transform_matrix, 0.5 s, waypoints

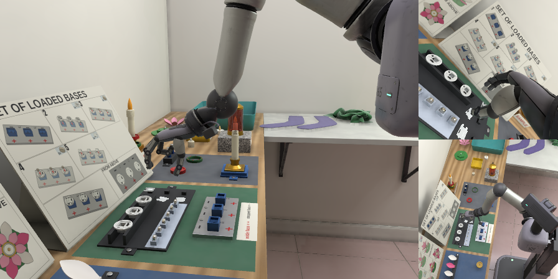R 528 -173 100, 24 5 -97, 97 1 24, 50, tips 13 6 105, 20 69 105, 5 70 105, -8 34 56. Base. Camera 303 532 353, 16 -96 -25, -99 -16 -1
matrix: -0.019 0.972 0.235 0.528 0.999 0.006 0.052 -0.173 0.049 0.236 -0.971 0.100; gripper: 0.050; thumb: 0.013 0.006 0.105; index: 0.020 0.069 0.105; middle: 0.005 0.070 0.105; ring: -0.008 0.034 0.056
base: 0.000 0.000 0.000

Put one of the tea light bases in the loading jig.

matrix: -0.006 1.000 -0.001 0.570 1.000 0.006 -0.002 -0.150 -0.002 -0.001 -1.000 0.049; gripper: 0.046; thumb: 0.013 0.010 0.105; middle: 0.005 0.069 0.105
